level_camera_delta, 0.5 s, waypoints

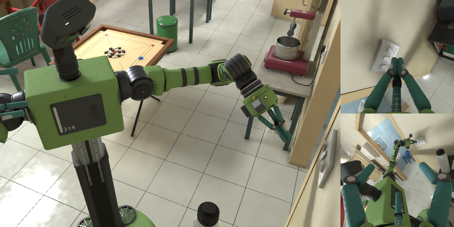R -339 457 587, 95 7 32, 31 8 -95, 102. L 308 625 617, 55 55 -63, -83 32 -45, 2. Camera 1990, 0 66 75, 100 1 0

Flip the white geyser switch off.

R500500500500500500500 L538547478513464497498
